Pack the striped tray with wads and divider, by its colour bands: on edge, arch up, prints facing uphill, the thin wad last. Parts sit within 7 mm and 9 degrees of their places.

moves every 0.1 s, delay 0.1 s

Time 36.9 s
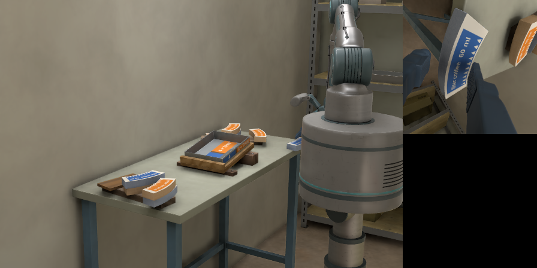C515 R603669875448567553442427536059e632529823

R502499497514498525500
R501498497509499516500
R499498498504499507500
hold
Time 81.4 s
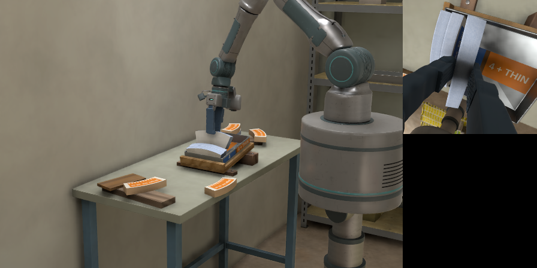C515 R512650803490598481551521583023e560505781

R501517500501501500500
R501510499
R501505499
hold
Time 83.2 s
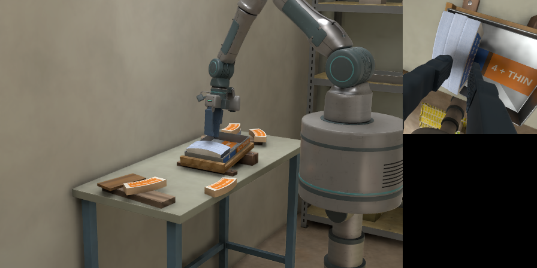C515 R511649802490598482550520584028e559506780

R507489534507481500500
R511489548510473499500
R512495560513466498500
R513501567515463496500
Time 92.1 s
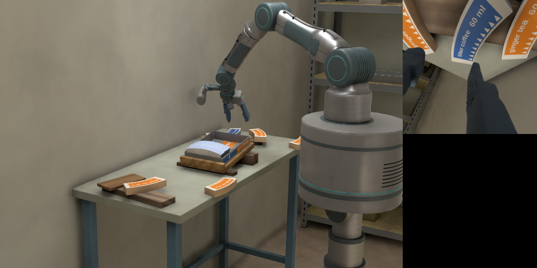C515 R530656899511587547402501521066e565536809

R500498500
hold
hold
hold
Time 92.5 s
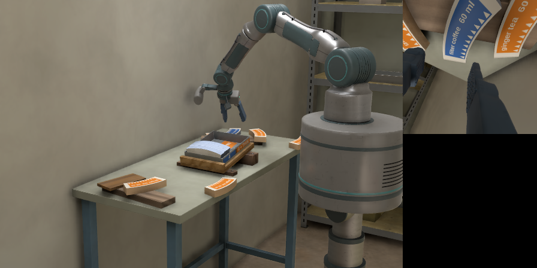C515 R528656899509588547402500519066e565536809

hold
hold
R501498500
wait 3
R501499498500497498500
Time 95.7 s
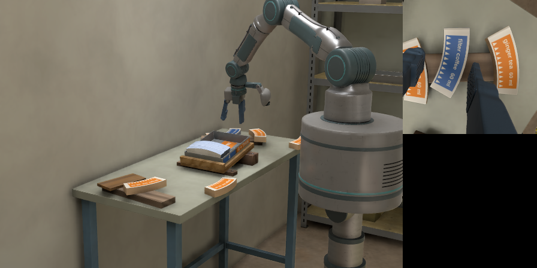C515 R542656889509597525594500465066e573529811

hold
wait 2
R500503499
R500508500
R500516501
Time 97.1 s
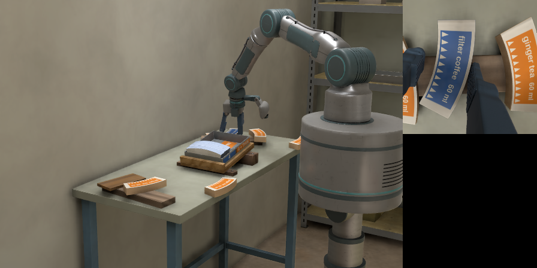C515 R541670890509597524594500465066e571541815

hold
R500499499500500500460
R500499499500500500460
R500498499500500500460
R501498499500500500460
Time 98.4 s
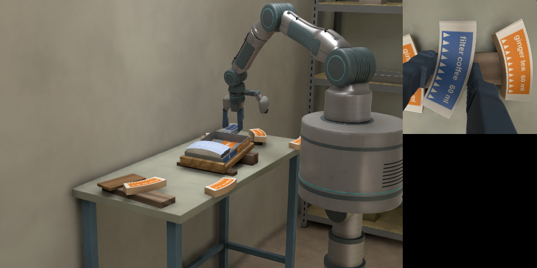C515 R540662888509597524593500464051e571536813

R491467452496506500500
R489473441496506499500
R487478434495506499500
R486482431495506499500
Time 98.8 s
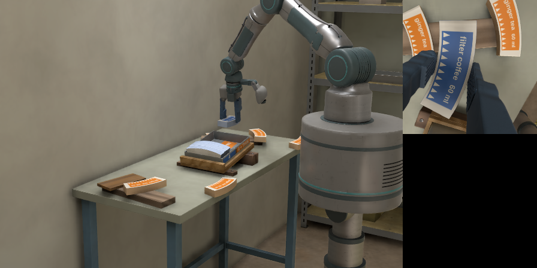C515 R536650867511598519590498457051e569519803

R487484431496506499500
R487486431496506498500
R487487431496505498500
R486490432497504498500
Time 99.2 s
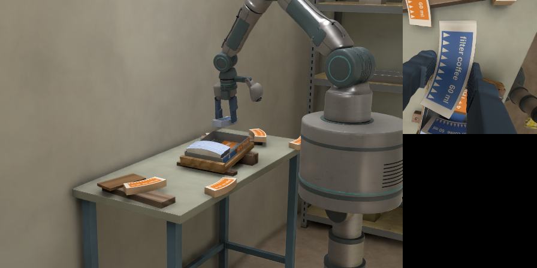C515 R531643839515598513586494450051e565507789

R487492432498503498500
R487494432498502498500
R487496432498502498500
R487499432
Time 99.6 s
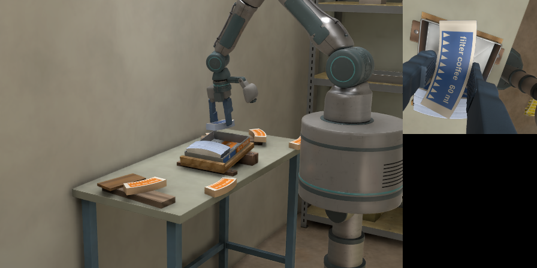C515 R525640811518598511584491447051e561500774

R487501432499501498500
R487503432499500498500
R487505432500499498500
R487507432
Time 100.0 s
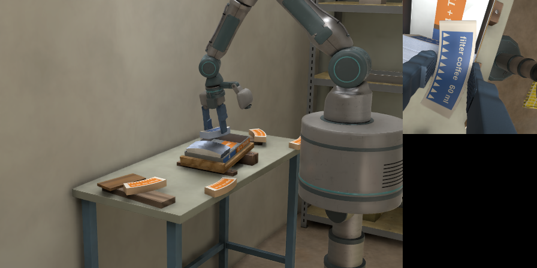C515 R519641783521597511583488446051e555497759

R487509432501499499500
R487512433501498499500
R487514433502498500500
R487516433502498500500
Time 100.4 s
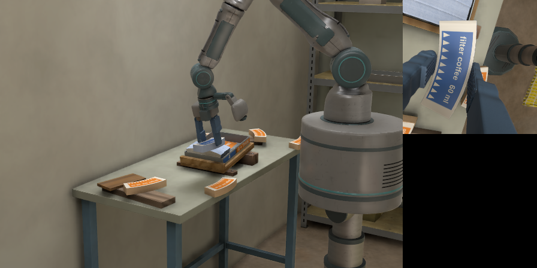C515 R514645755523596515584488448051e548499742

R486517433502498501500
R486520433501499502500
R486522432501499503500
R487524432501500503500
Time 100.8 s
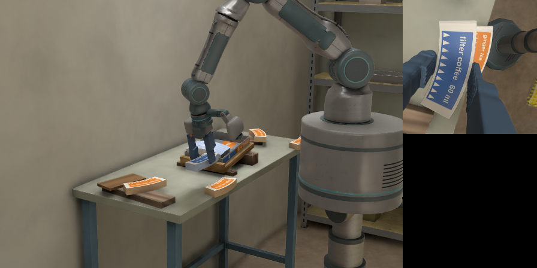C515 R508653727521596520586492449051e541506723

R487526434501501504500
R488530440501501505500
R489533448500501505500
R492532462
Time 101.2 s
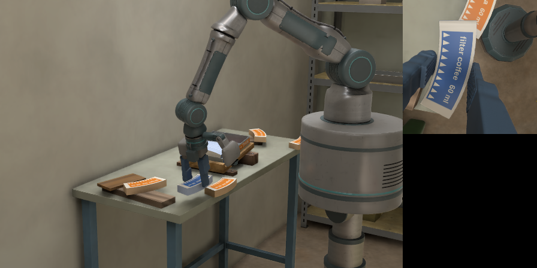C515 R503665701516596523585498448051e537518704

R495528475499501502500
R498519487
R500510495
R500503499500500501500
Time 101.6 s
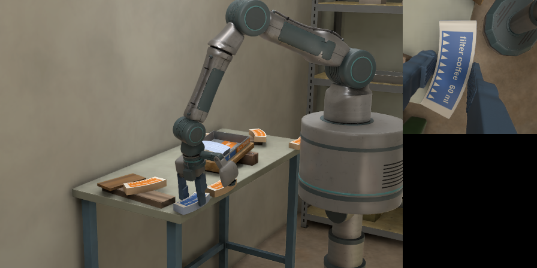C515 R500675692515596522585499447051e534528696

hold
R501501500
hold
R501501500499500500515
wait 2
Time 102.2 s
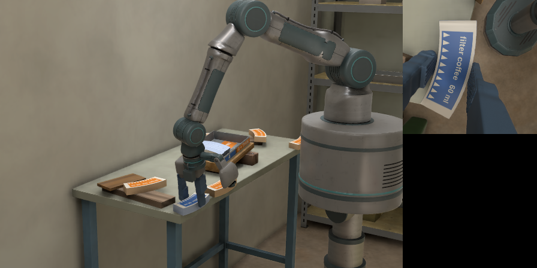C515 R500675692514596523585500447051e534529695

hold
R502498500
R502490500
R503480499500499501500
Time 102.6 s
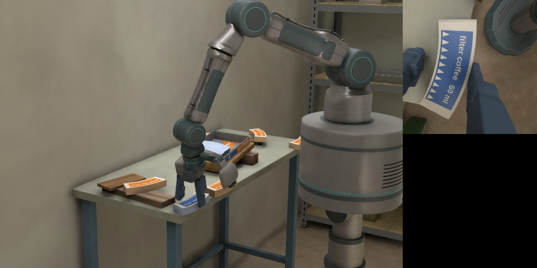C515 R500676692514597522585499447066e534529695

R503473500501496500500
R503471500503491499500
R502473500506482497500
R502477501509473496500
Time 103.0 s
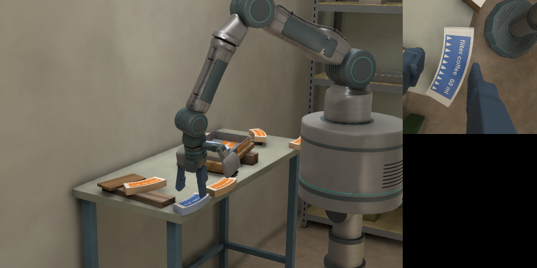C515 R501666692513596524588500452066e538522696

R502484502512464494500
R502491502516458491500
R502495501519456490500
R501497501520456489500
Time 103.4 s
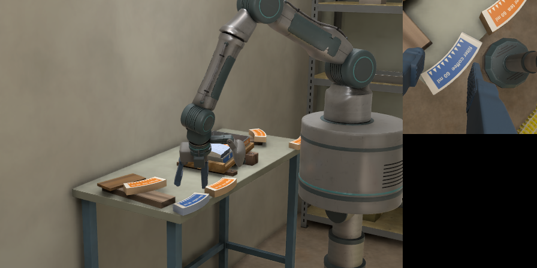C515 R501659693504590544600495500066e543520688

R502497501521456488500
R501498501523457488500
R501499500524458488500
R500500499525459487500
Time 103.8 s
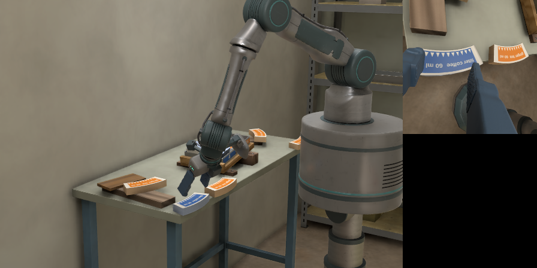C515 R501659693483574565578470555066e547525677

R500501499527459486500
R500503499528460486500
R500504498528461486500
R500505497528462486500
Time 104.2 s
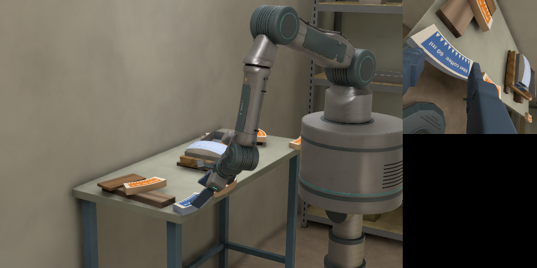C515 R501660693454554570527433569066e551533666

R501506497529462486500
R501507497528464487500
R500506497522472490500
R500504498514482494500
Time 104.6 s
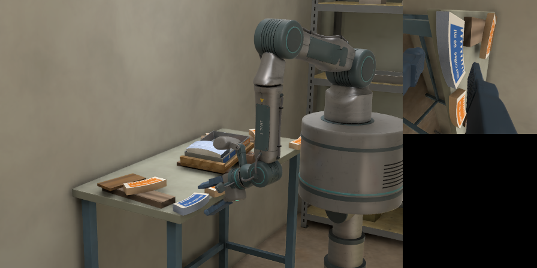C515 R501663691428540557478409537066e553542660

R501501499506491497500
hold
hold
hold
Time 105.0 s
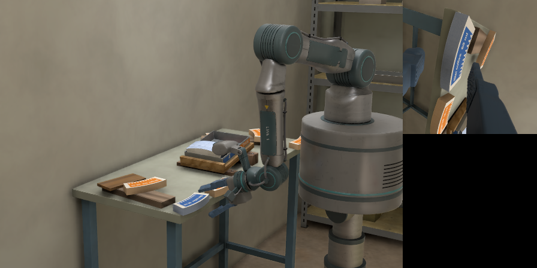C515 R500664690421538549468407520066e552544660

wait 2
R501499502
hold
R501499502
hold
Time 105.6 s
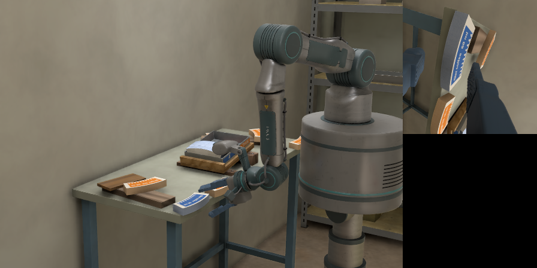C515 R501664691422538549468408520066e552544660

hold
R499501501501500500493
R496502503
R490505505
R486506506500499501500
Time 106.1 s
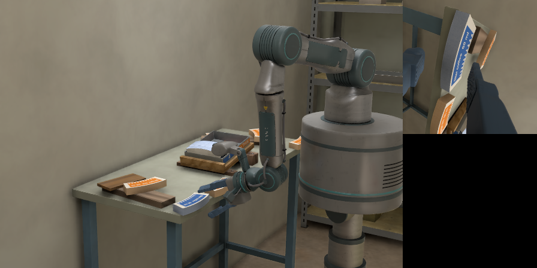C515 R500665691422538549468407519066e551545660

R486507507
R488506508
R491503506
R495501504
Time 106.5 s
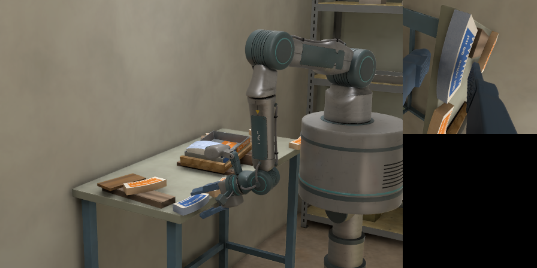C515 R494668694421537549468407519059e547549664

R499500502
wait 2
R501499500
hold
R501499500500500500460
R501499500500500500460
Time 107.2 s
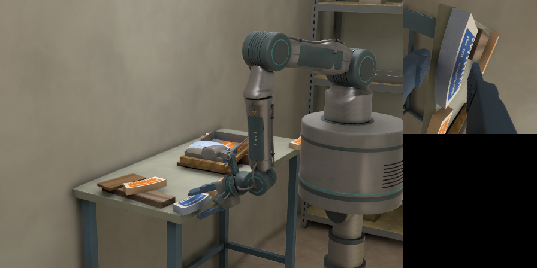C515 R492669695421537549468407519059e545549665

R501498500500500500460
hold
hold
hold
R501499500500500500460
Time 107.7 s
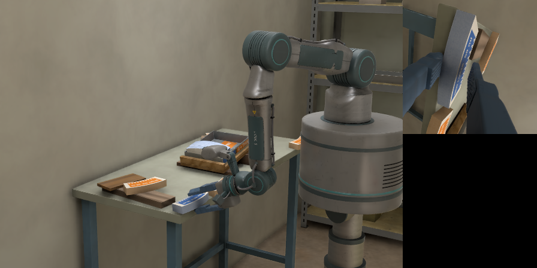C515 R492669695421537549468407519028e545549665

hold
hold
hold
R501496502499500499500
R502490505497501498500
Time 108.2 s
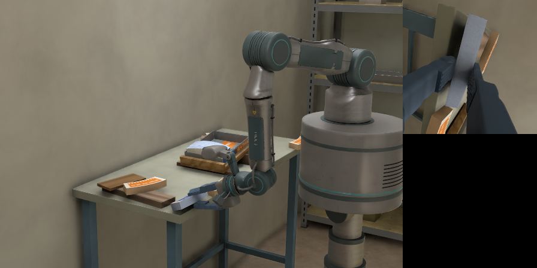C515 R492669695421537549468407519023e545549665

R504479514493503497500
R506470527487505494500
R509466542479509491500
R512467556472515490500
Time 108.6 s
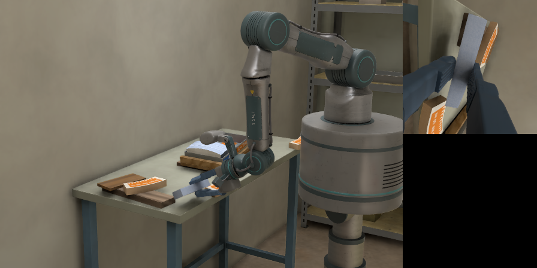C515 R494660703426549546463413534023e544536672

R514470564468520490500
R515474567467524491500
R516476568469526493500
R516478568471526495500
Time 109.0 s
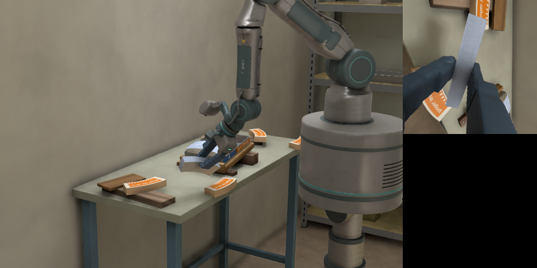C515 R499648729448578535471445579023e545506706

R516480567474526495500
R516483567478526495500
R516485567480525494500
R516488567480523494500
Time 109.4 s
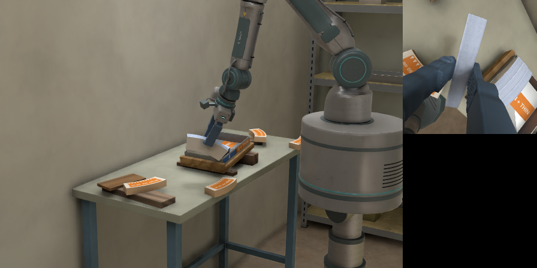C515 R505641757465592519502480598023e556491737

R516491567479521494500
R517494567478520494500
R517498565478519493500
R516498565480517491500
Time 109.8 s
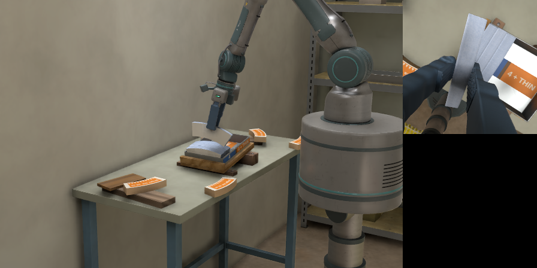C515 R511637786476597497532511594023e565490761

R515499556484513490500
R512500542490509492500
R508500523495505495500
R503499508
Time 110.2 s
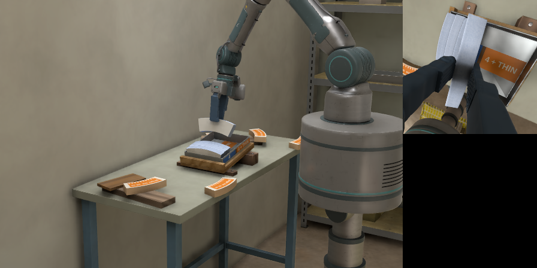C515 R516637807486597480550525583023e568498779

hold
R500499498501500500500
hold
hold
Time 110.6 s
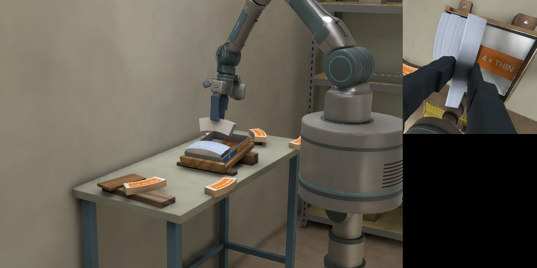C515 R516637808487597480551524583023e568499781

R500503499
R500508499501500499500
R500516500502500498500
R500523500502500498500
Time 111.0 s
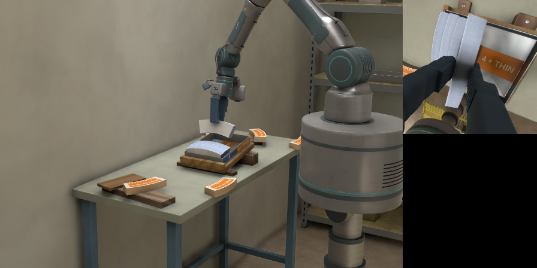C515 R516640808488597480551523583023e567500781

R501527501502500499500
R502527502
R502522501
R502517500
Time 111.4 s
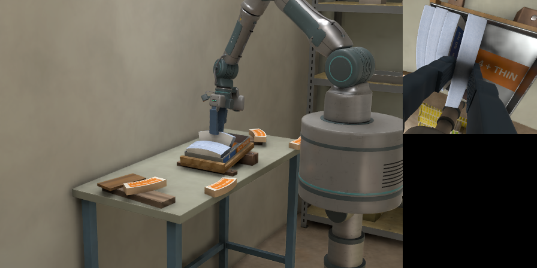C515 R516652809490598482552520583023e562507785

R501511500
R501506499
hold
hold
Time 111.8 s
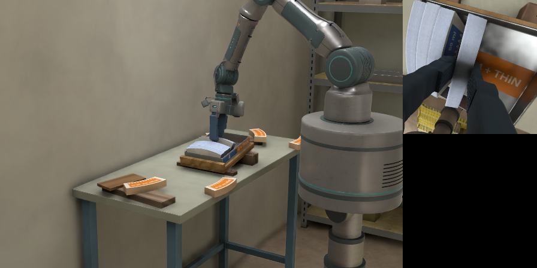C515 R516656809490598482552520583023e559510787

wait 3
R501498499
hold
hold
R501499499
hold
R501499499500500500510
R501499500500500500505
hold
